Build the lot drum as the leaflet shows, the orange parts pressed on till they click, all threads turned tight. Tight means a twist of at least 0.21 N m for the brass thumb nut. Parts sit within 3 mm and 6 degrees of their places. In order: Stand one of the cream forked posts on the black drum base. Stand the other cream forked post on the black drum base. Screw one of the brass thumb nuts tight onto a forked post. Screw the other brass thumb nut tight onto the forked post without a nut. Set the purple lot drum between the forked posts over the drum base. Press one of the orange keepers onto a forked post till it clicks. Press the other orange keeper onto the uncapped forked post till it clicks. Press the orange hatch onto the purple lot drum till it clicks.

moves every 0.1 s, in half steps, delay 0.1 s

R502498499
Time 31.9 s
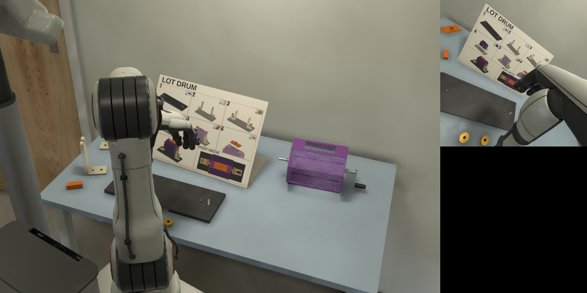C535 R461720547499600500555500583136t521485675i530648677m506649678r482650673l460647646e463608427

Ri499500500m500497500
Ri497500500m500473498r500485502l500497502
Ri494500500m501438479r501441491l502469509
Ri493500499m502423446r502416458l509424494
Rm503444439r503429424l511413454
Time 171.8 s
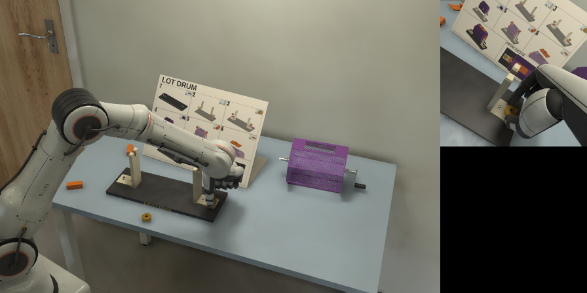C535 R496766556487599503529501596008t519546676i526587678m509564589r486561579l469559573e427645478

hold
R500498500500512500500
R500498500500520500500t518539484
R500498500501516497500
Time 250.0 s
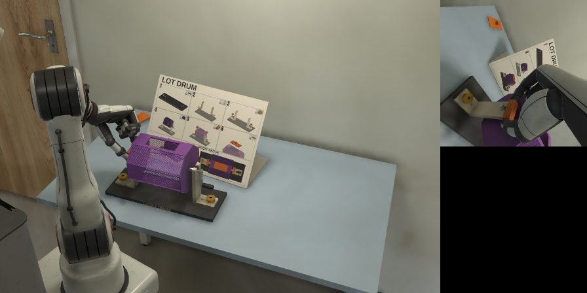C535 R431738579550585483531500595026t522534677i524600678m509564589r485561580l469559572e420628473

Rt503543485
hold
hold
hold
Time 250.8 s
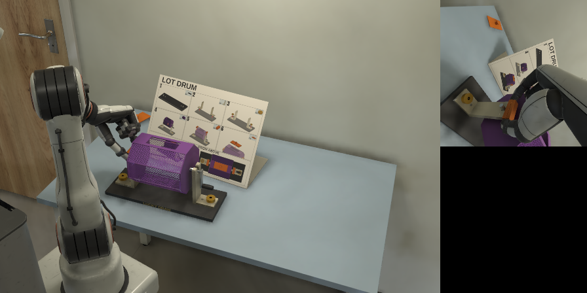C535 R431738579550585484531500595027t522533677i524600678m509564589r485561580l469559572e420628473

Rt501499500i501502500
Rt500499500i500502500
Rt500491499i499507500m500499505r500498503l501498503
Rt499491499i498508500m500498510r500497505l500499505
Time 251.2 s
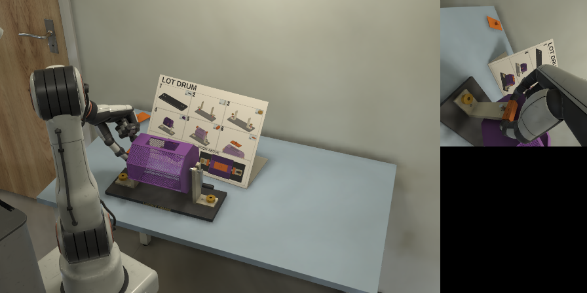C535 R430738579550585483531500595031t523531677i525603678m509564589r485561580l469559572e420628473

R503502496t499495500i498505500m500498511r500497509l502496506
Rt499500500i498500500m500500509r500498508l501498507
Rm500500506r500500505l501500505
Ri499499500r500500503l500501504
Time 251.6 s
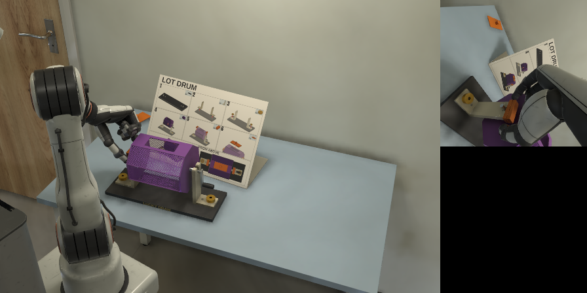C535 R430738579550585483531500595040t522523677i522609678m509561601r486558588l470555579e420628473

Rm500500502r500500503l501500503
hold
Rm500500501r500499502
Rl500500501
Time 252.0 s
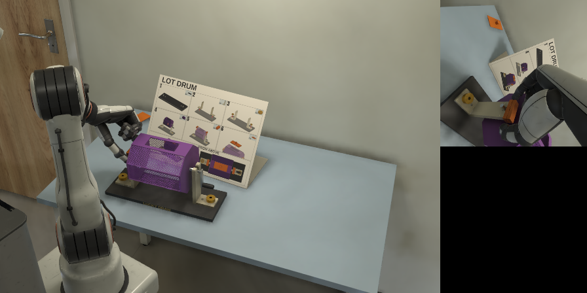C535 R430738579550585483531500595039t522524676i522608678m509562605r486558592l470556584e420628473

Rt500499500i500501500r500500501
R490490498501496502500t500494500i500507500
R476478497502488504500
R458484493503470510500t500495500
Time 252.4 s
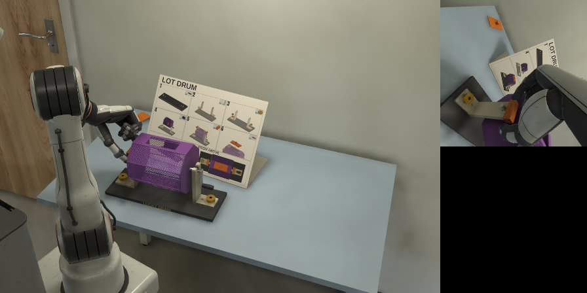C535 R430738579550585484530500595041t522523676i522610678m509562605r486557594l469555585e420628473

R443504491503448519500
R443518490501438524500
R455520492499444523500
R467518493498452522500
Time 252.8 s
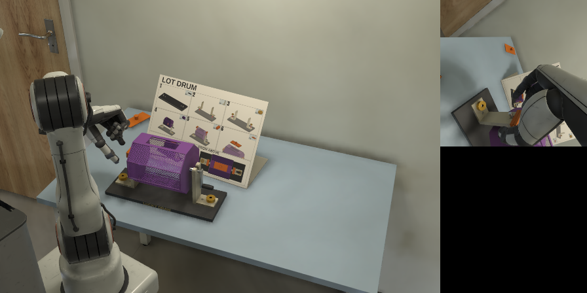C535 R418738578543590500498501600049t521518676i522615678m509562605r486557594l469556585e424627461

R475514495498460517500
R483508498499468514500
R487506500498474513500
R491506500498480510500
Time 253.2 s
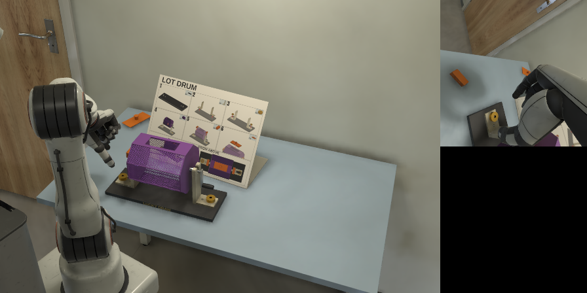C535 R411742578532594510467501594049t521518676i522615678m509562605r486557594l469556585e425627455

R490506498497482508500
R490506498497482508500
R490504498497482508500
R490506498497482508500
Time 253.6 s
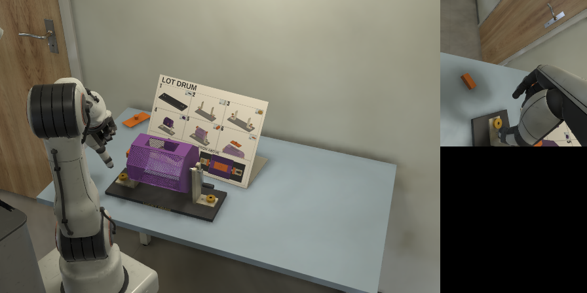C535 R409743578525596512454501589049t521518676i522615678m509562605r486557594l469556585e424627456

R490506498496480509500
R488508499494476510500
R484508499494470510500
R479510500492464511500
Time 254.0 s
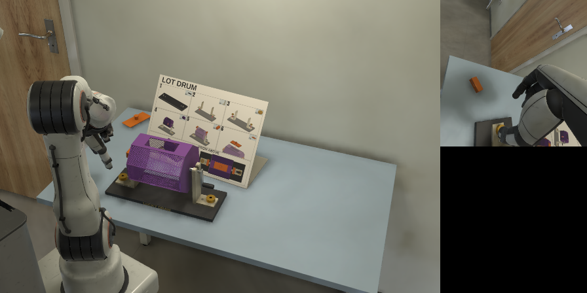C535 R406745578518598513440501580049t521518676i522615678m509562605r486557594l469556585e423627459

R473514501489452513500
R468518503485442515500
R461524503478434514500
R454528504474428511500
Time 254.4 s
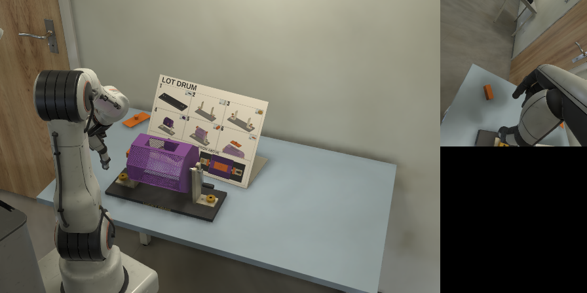C535 R399748578507599509417500555049t521518676i522615678m509562605r486557594l469556585e424627473

R448534505472426510500
R443538503472428506500
R442542501474436502500
R450542499482454500500
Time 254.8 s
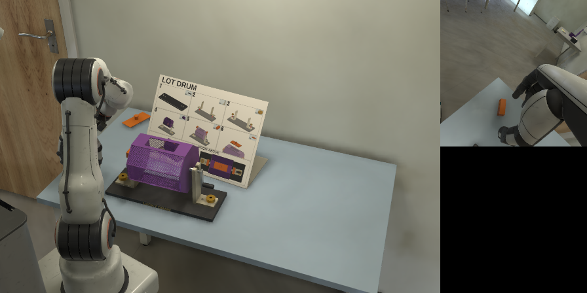C535 R387754579500600492400501504049t521518676i522615678m509562605r486557594l469556585e422636501

R467534497489474501500
R485518497
hold
hold
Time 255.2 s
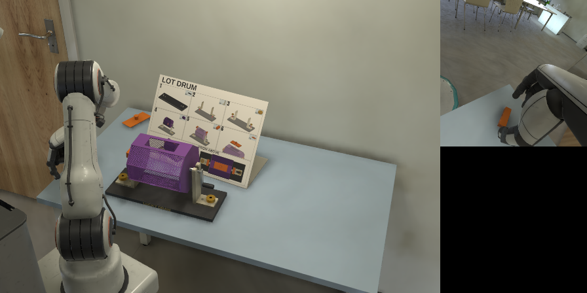C535 R380762578503599483402500480049t521518676i522615678m509562605r486557594l469556585e418644514

R501498497500500500500
hold
R499502498t500506500i500496500
R500516500t500507500i500495500
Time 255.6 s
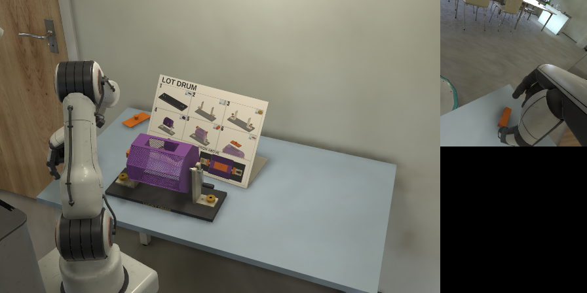C535 R380762578503599483402500481049t521518676i522615678m509562605r486557594l469556585e418644515

R500530500t500507500i500495500
R500536500t500504500i500495500
R501536497t500503500i500495500
R501528497t500503500i500495500
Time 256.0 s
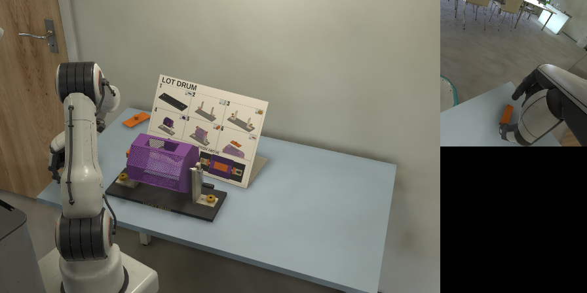C535 R379767579503598483402500481039t521525676i522609678m509562605r486557594l469556585e418646517

R501518497t500504500i500495500
Rt500504500i500495500
R502502499t500504500i500495500
Rt500504500i500495500
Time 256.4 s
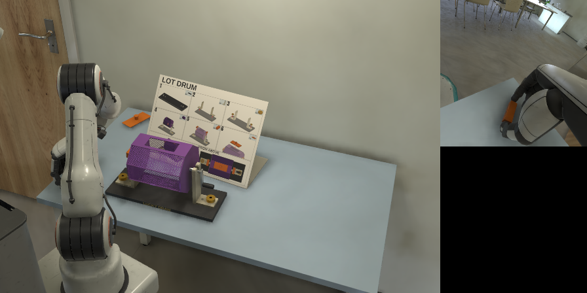C535 R380772579503599483402500481032t521529676i522603678m509562605r486557594l469556585e417648520

Rt500504500i499494500
Ri500496499r500500499l501500499
Rt501508499i501491498m500500496r500500496l501501497
Rt501514497i502486496m500499495l501501496
